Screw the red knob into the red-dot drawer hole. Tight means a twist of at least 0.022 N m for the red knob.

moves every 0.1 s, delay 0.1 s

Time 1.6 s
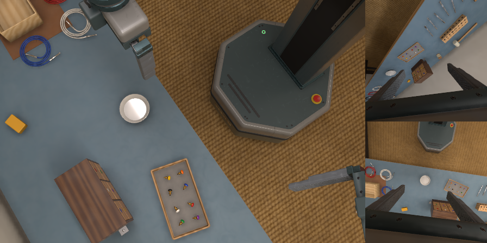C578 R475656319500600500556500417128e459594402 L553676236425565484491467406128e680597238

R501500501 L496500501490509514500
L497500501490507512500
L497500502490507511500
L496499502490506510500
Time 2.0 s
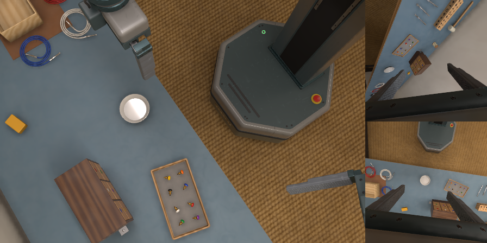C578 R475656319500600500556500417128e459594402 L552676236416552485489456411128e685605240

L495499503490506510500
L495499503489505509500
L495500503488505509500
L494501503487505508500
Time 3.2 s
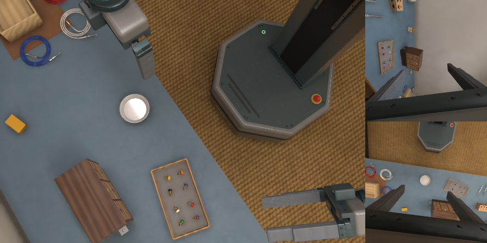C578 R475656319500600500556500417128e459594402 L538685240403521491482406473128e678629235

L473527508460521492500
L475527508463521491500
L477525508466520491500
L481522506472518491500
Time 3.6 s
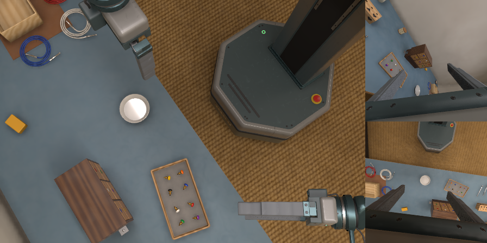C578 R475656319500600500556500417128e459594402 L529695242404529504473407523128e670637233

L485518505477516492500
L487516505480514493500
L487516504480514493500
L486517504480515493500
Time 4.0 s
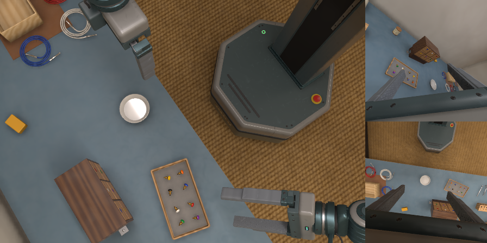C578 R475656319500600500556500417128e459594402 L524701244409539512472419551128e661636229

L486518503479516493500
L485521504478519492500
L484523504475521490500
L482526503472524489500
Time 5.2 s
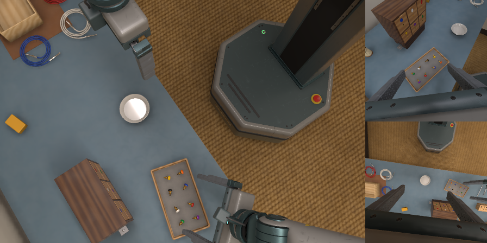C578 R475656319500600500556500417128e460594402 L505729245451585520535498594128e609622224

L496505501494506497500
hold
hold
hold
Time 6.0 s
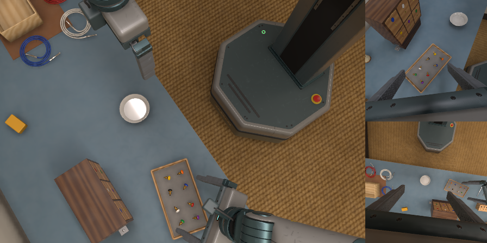C578 R475656319500600500556500417128e459594402 L505730245453586519538500593128e605622224

hold
hold
hold
L501505502501500503460
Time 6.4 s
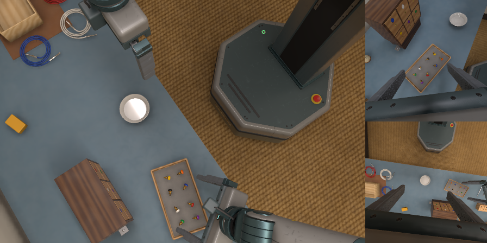C578 R475656319500600500556500417128e459594402 L505730245453586519538500593128e605621224

L501513502503500506460
L501524502505500511460
L500530501506500515460
L501532500505499516460
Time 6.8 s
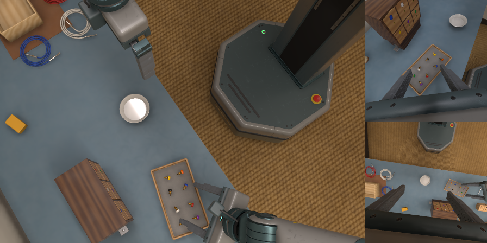C578 R475656319500600500556500417128e459594402 L505737246445580524538499592056e610631224

L501529499505499515464
L501522499504499512500
L502516500503499509500
L501508500
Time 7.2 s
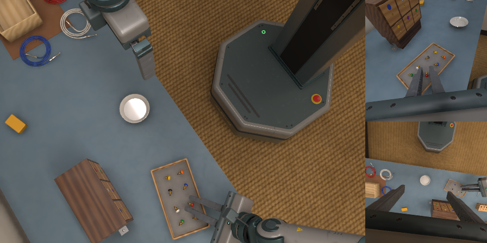C578 R475656319500600500556500417128e459594402 L505746245434570527538499593020e620650227

hold
L500500501
hold
hold
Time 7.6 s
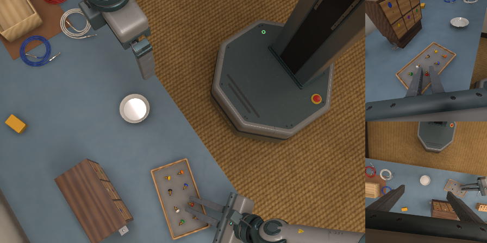C578 R475656319500600500556500417128e459594402 L505747245432568527537500593020e622652228

hold
L501499502
L501501502
L500503502
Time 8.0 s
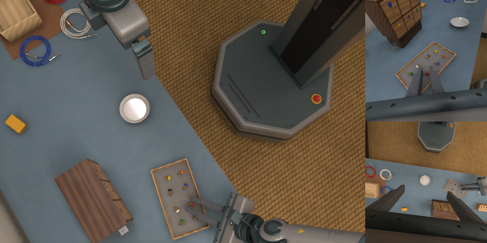C578 R475656319500600500556500417128e459594402 L505747245432568527537500593020e622652228

L500504501
L500504501
L500503501
L500503502
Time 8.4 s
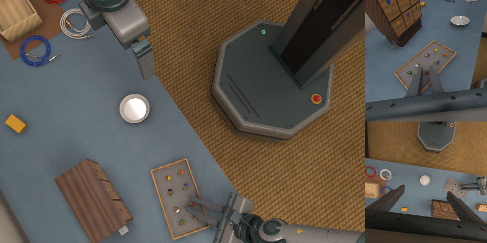C578 R475656319500600500556500417128e459594402 L505749244432568527537500593020e621654229

L500502502
L500502502
L500501501
L500501501
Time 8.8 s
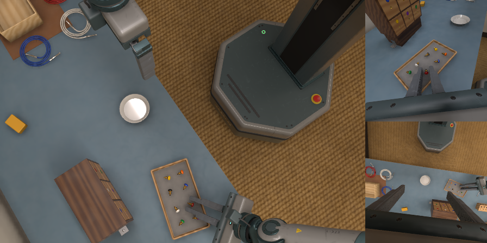C578 R475656319500600500556500417128e459594402 L505750245432568527537500593020e621655229

L500501501
L500501502
L501502502
L501499501
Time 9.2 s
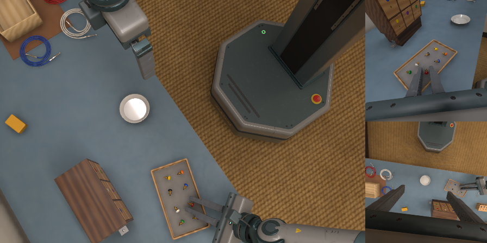C578 R475656319500600500556500417128e459594402 L505750245432568527537500593020e621656229

L501498501
hold
hold
hold
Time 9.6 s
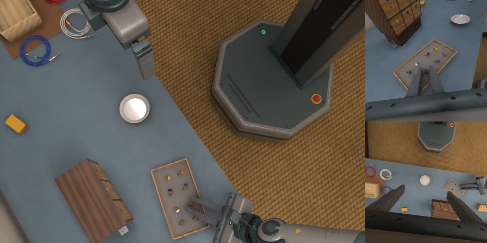C578 R475656319500600500556500417128e459594402 L505750244432568527537500593020e621655229

hold
L500499502500500500480
hold
hold
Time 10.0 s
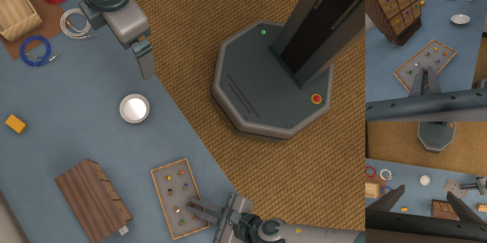C578 R475656319500600500556500417128e459594402 L505750244432568527537499593010e621655229

hold
hold
hold
L500496502
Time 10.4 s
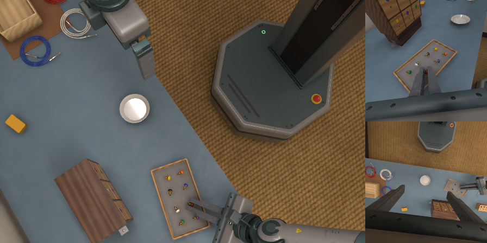C578 R475656319500600500556500417128e459594402 L505750244432568527537499593010e621656229

L500494502
L500489501
L500486501500499501500
L500484501501496502500
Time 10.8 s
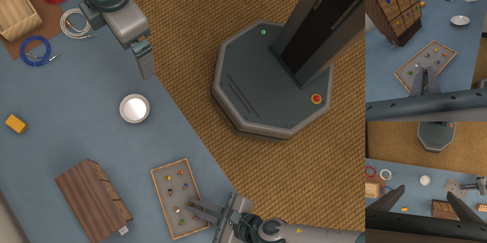C578 R475656319500600500556500417128e459594402 L505747245432568527536500593010e622653228

L499485501503491503500
L496485501505486504500
L493485503507483505500
L490483505507481506500
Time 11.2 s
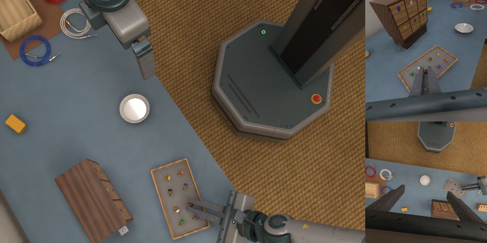C578 R475656319500600500556500417128e459594402 L503742245425563519521495598010e621647226

L489483506507481506500e467465494
L487484505507480506500e467475498
L486486505507479505500e475489501
L484487507507479505500e479499503
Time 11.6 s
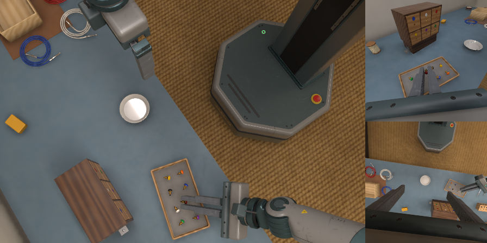C578 R475656319500600500556500417128e459594402 L499738246418557508501488599010e611637225

L482488509507479505500e482510505
L479488511506480506500e482517507
L477490513506480506500e478517508
L479492513506482505500
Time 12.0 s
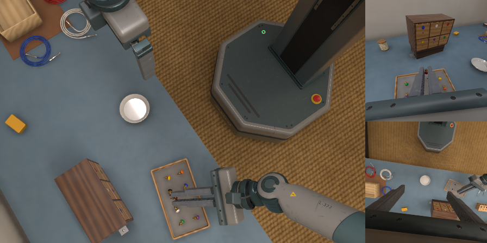C578 R475656319500600500556500417128e459594402 L492734249415552492478479595010e605641227

L480493512505485505500
L484494511504488504500
L489495508503492503500
L494496505502495502500
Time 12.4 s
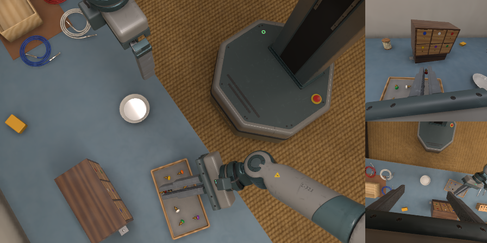C578 R475656319500600500556500417128e459594402 L486732253415549482465472589010e599645230

L498498502
hold
hold
hold
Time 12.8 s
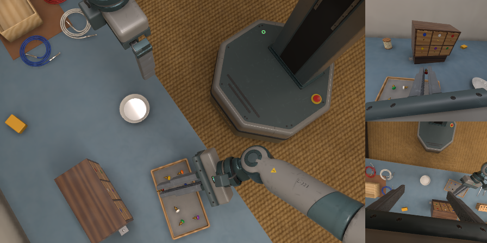C578 R475656319500600500556500417128e459594402 L486732253415548480463471588010e598646230

hold
L495496506501499500500
L488493510502499501500
L479488517504498503500
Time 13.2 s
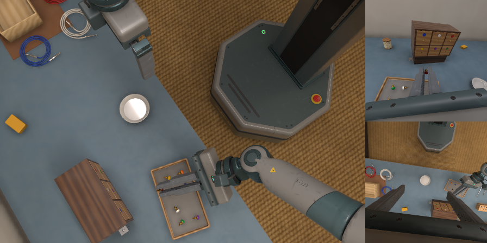C578 R475656319500600500556500417128e459594402 L484732255415548480463470588010e596646230

L473486521506497504500
L470484523508496504500e474503510
L468483524508496505500e471503512
L467482523509495505500
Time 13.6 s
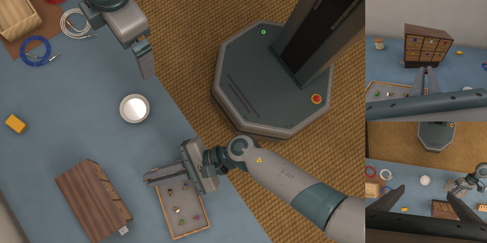C578 R475656319500600500556500417128e460594402 L474727262413546481461461583010e589647233

L466483523510495506500
L465484521513494507500
L465484517514493508500
L470487512514493508500
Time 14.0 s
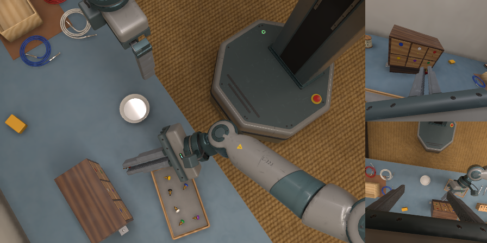C578 R475656319500600500556500417128e459594402 L462722269411542481459447574010e581650238

L477490507512494507500
L485494502510495506500
L491496500507497505500
L496497499504498503500
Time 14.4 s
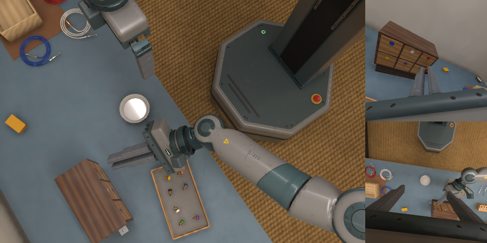C578 R475656319500600500556500417128e459594402 L455719270410538480459435564010e579654241

hold
hold
hold
L498499499
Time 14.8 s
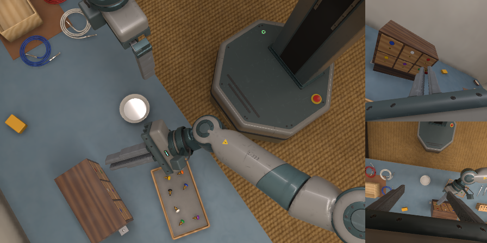C578 R475656319500600500556500417128e459594402 L455719270409538480459434562010e579655241

L496499498
L494499496
L493499494
L493499494
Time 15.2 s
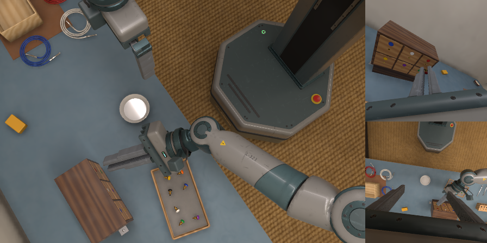C578 R475656319500600500556500417128e459594402 L453719268409537480459434562010e578655241

L493499496
L495498497
L496498498
L497498499
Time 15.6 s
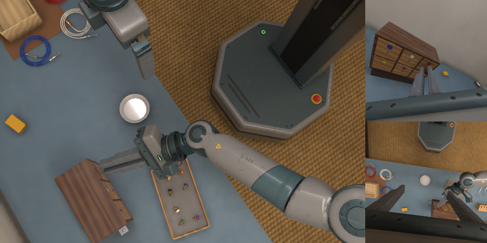C578 R475656319500600500556500417128e459594402 L451719267409538480459434562010e577655242

L498499499
L498499499
L499499499
L498499499
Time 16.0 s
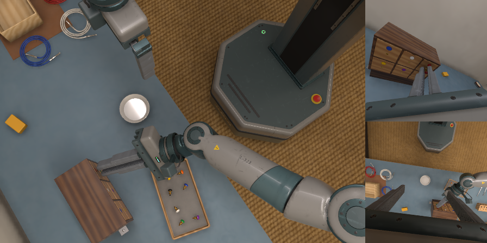C578 R475656319500600500556500417128e459594402 L450719266409538480459434562010e577655242

hold
L498498500e495498502
Le495498502
hold
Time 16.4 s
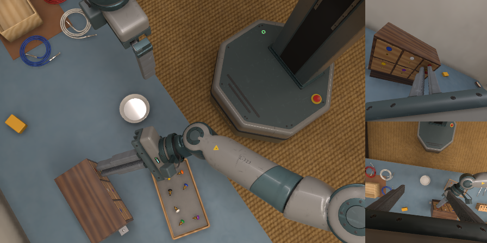C578 R475656319500600500556500417128e459594402 L450719266410538480459434562010e576654242

hold
hold
L498498500496500498500
L498498500492500495500
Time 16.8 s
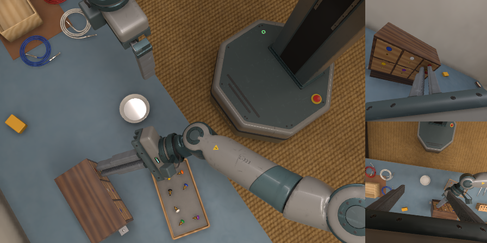C578 R475656319500600500556500417128e459594402 L450719266410539479458436564010e576653242

L498498500487500492500
L498498501484500489500
L498498501481500488500
L497498501480500488500
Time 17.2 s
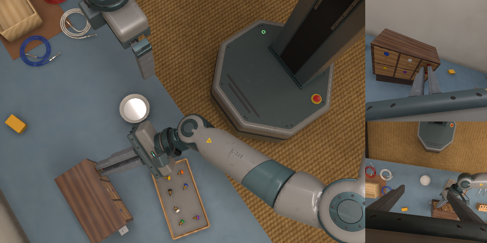C578 R475656319500600500556500417128e459594402 L450719266416546471450455574010e568646244

L497498501480501488500e467477517
L497498501481501487500
L497498501481501487500
L497498501480501488500
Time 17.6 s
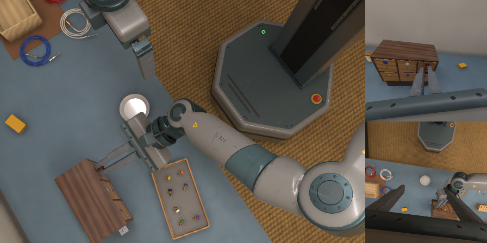C578 R475656319500600500556500417128e460594402 L449719266423550461445478581010e558638250

L497498501480501488500
L497498501480501488500
L497498501481501487500e478499522
L497498501480501487500
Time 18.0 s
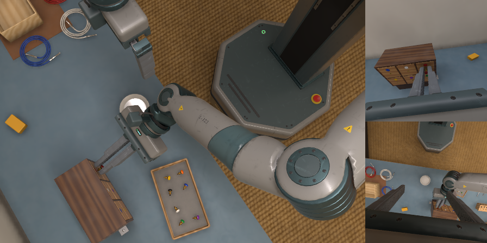C578 R475656319500600500556500417128e460594402 L449719267430551449444506583010e549634258

L497498501481501488500
L497498501481501488500e483507522
L497498501483501489500e489515518
L498498501486501491500
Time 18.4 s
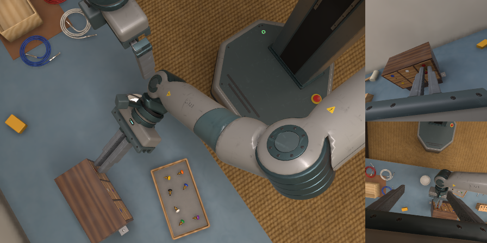C578 R475656319500600500556500417128e460594402 L449719267439548437448535578010e543636265

L500498503491501495500
L502498504
hold
hold
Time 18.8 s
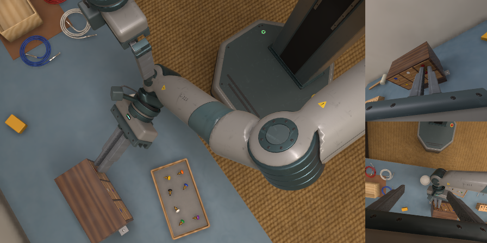C578 R475656319500600500556500417128e459594402 L449719267440546435449541576010e542637267

hold
L501498503500501502510
L500499501500502505500
L501500500498503511500
